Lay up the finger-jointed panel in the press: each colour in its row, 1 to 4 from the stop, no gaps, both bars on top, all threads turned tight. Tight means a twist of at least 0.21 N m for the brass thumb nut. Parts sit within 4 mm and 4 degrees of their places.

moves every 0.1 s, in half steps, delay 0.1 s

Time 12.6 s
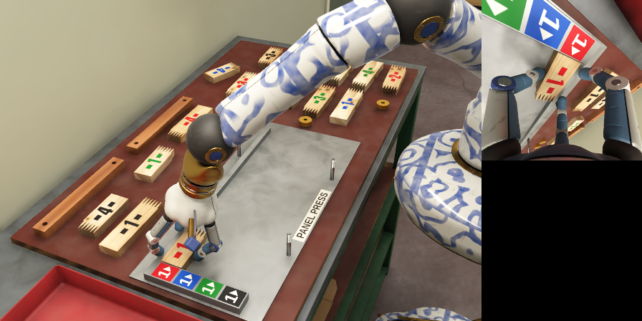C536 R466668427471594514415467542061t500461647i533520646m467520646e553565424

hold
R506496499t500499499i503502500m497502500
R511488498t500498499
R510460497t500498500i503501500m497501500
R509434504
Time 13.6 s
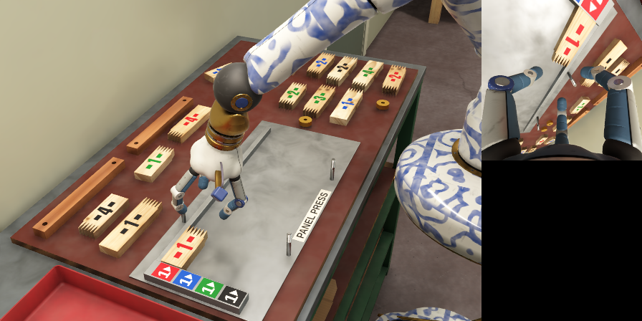C536 R480654441472595513415469542068t500458647i536521646m464521646e563550432

R582502605498500493500
R582502605499500492500
R582502605499500492500
R582502605498500493500
R582502605498500493500
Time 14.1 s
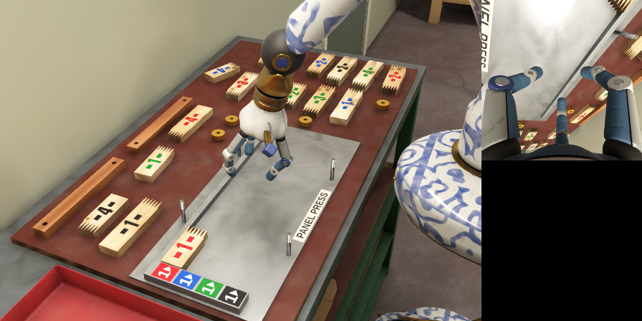C536 R501655468477597511413475543068t500458647i536521646m464521646e572538448

R582502605499500492500
R580502604499500492500
R580502604498500493500
R580502604498500493500
R582502605498500493500
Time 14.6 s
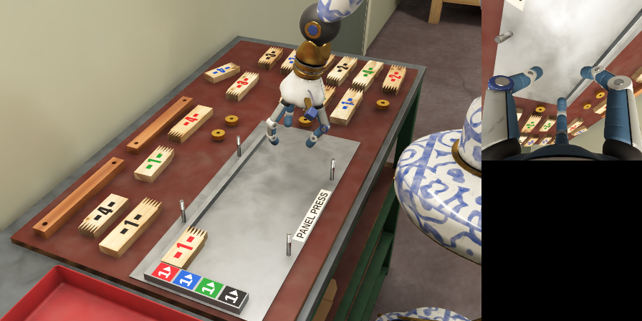C536 R523656495482598508412480543068t500458647i536521646m464521646e580533464

R581502602498498493500
R580500604499498494500
R580502604500500493500
R580502604499500492500
R580502604498500493500
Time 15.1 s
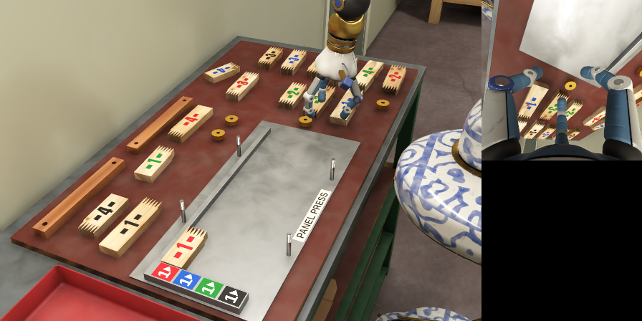C536 R545656522487599506411486542068t500458647i536521646m464521646e586532477

R580502604498500493500e500512547
R580502604499500494500e496516549
R580502604500500493500
R580500604500500493500
R580500604498500493500
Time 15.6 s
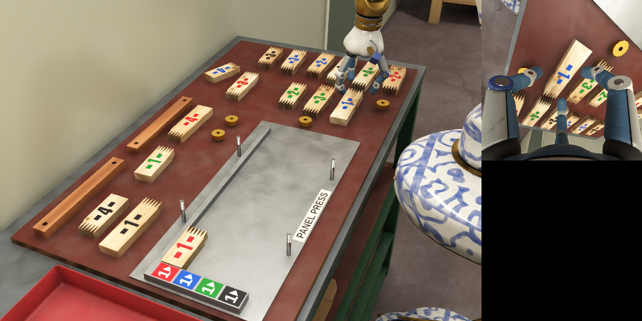C536 R564657546492600504410491542068t500458647i536521646m464521646e587536490

R580502604498500493500
R580502604499498494500
R580502604499498494500
R580500601499500494500
R571502592499500494500
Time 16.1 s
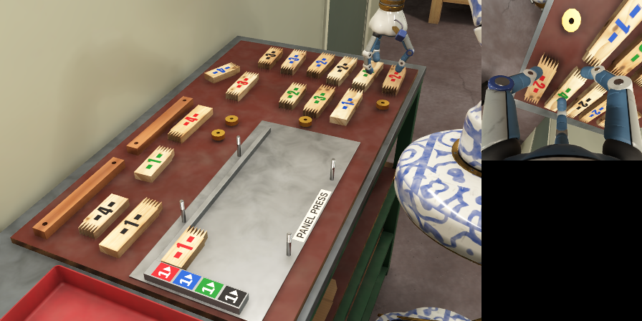C536 R588657576498600501409498541068t500458647i536521646m464521646e590544508

R543502556
R516500519
hold
R498498499
R499504502
